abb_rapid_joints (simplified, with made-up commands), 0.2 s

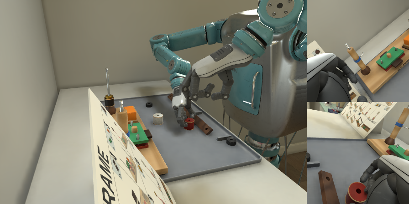R joints 89 27 -99 118 52 -42 67, 394 62 23, -28 29 -91, 72 70 0, 29, tips 16 16 107, 16 78 108, 6 44 74. L joints 144 80 -118 128 86 -61 46, 469 280 198, -3 -20 -98, -99 15 0, 17, tips 17 -24 106, 17 -70 107, 6 -44 74. Torso joints 212. Base. Camera 708 698 384, -26 -89 -37, -96 28 -1
T_ROB_R: MoveAbsJ [89.2,27.3,-99.2,117.7,52.1,-42.5,66.6], v10, fine, tool0;
T_ROB_R: g_MoveTo 29.4;
T_ROB_R: Set_thumb [15.7,16.3,107.3];
T_ROB_R: Set_index [15.9,78.0,107.6];
T_ROB_R: Set_middle [6.4,43.5,73.8];
T_ROB_L: MoveAbsJ [143.8,79.7,-118.2,128.2,86.2,-60.7,46.4], v10, fine, tool0;
T_ROB_L: g_MoveTo 17.4;
T_ROB_L: Set_thumb [17.1,-24.2,106.4];
T_ROB_L: Set_index [17.0,-69.6,107.4];
T_ROB_L: Set_middle [6.4,-43.6,74.0];
Set_torso [211.9];
Set_base [0.0,0.0,0.0];

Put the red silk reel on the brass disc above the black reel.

T_ROB_R: MoveAbsJ [89.2,27.3,-99.2,117.8,52.0,-42.6,66.6], v10, fine, tool0;
T_ROB_R: g_MoveTo 28.4;
T_ROB_R: Set_thumb [16.1,19.2,106.8];
T_ROB_R: Set_index [16.5,75.5,107.6];
T_ROB_R: Set_middle [6.5,43.6,74.8];
T_ROB_L: g_MoveTo 17.9;
T_ROB_L: Set_index [16.9,-70.2,108.1];
T_ROB_L: Set_middle [6.4,-43.7,73.7];
Set_base [0.0,0.2,0.0];
